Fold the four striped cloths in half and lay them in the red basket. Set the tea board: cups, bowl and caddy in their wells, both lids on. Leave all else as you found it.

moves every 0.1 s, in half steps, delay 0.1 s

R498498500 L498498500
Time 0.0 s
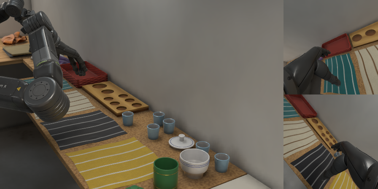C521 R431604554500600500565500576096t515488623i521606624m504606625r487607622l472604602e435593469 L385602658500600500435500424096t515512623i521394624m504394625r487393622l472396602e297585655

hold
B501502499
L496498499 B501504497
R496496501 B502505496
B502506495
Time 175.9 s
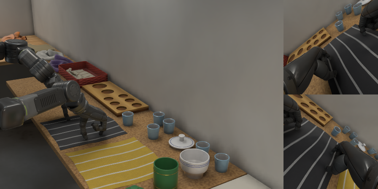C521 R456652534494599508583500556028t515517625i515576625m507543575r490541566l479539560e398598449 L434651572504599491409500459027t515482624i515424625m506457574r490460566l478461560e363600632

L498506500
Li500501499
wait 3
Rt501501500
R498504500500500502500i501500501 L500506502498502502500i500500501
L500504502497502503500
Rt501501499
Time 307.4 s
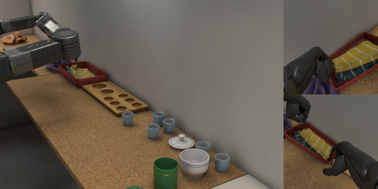C521 R412621668494599509583500556045t515505625i515588626m506543574r490540566l479539560e429581579 L404623719512599495409509459000t521456581i517452625m506457574r490460566l478461560e301588686

L446478447494500509500e452480505
L446486449496502509500
L454490457
L470496471497500505500
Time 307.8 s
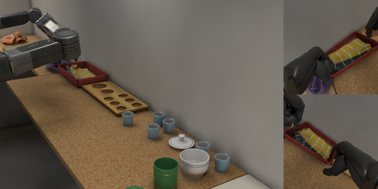C521 R412621668494599509583500556045t515505625i515588626m506543574r490540566l479539560e429581579 L392620708505600492409502459000t521456581i517452625m506457574r490460566l478461560e291585686

hold
hold
hold
hold
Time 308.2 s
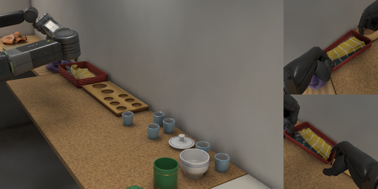C521 R412621668494599509583500556045t515505625i515588626m506543574r490540566l479539560e429581579 L390620707504599491409500459000t521456581i517452625m506457574r490460566l478461560e290585687

B500499500
B501491500
B502477500
L506496493502500500500 B502462500
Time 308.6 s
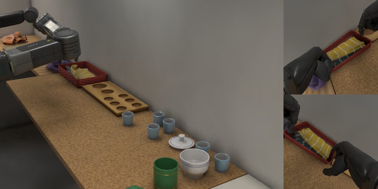C521 R415621665495600508583500556045t515505625i515588626m506543574r490540566l479539560e433581576 L394620704505599490409500459000t521456581i517452625m506457574r490460566l478461560e293585684

B503450500
B504443500
B504443500
B503450500
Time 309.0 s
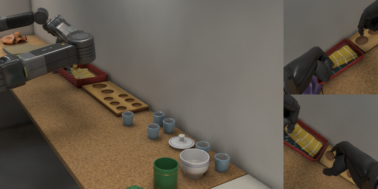C521 R435621649494599509583500556045t515505625i515588626m506543574r490540566l479539560e450581561 L413619687504600491409500459000t521456581i517452625m506457574r490460566l478461560e310584669

B502463500
B502477500
hold
hold
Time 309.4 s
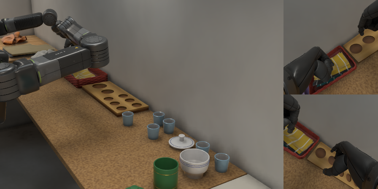C521 R441621644494599509583500556045t515505625i515588626m506543574r490540566l479539560e458581555 L419619682504600491409500459000t521456581i517452625m506457574r490460566l478461560e318585662

hold
hold
hold
hold
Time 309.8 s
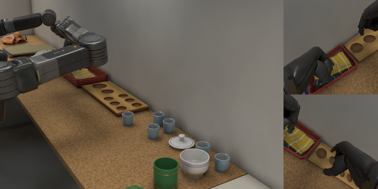C521 R440621645494599509583500556045t515505625i515588626m506543574r490540566l479539560e457581555 L418620683504599491409500459000t521456581i517452625m506457574r490460566l478461560e318585663

hold
hold
R505498479502506500500i500499500 L488496499
R514498458502512500500t500502500i500496500 L475494501500502500500
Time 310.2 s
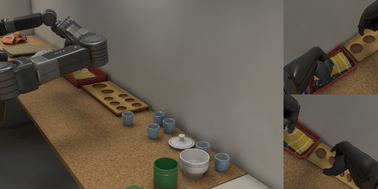C521 R441621642494599509584500554045t515505625i515587626m506543574r490540566l479539560e458581554 L417620683504600491409500459000t521456581i517452625m506457574r490460566l478461560e318585663

R526498430503522503500 L458490503
R532496415503528503500i500496500 L448488505500504500500
R536498404503530503500t500502500i500498500 L441490507500504500500
R537498402504532501500 L443490508500504500500
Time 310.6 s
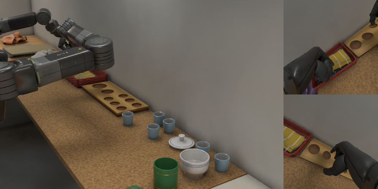C521 R446621629495599513591500541041t515507625i515583626m506543574r490540566l479539560e465581544 L409618684504600491408500461000t521456581i517452625m506457574r490460566l478461560e309585663

R538500404504532501500t500502500 L445492508500504500500
R542500407503534503500t500502500 L448492505498504500500
R544500407502534502500t500500499i500498500e526486430 L450494505498504502500
R545500410502534500500t500505499i500492499m500500499r500500498l500500499e520470429 L454496506500504502500
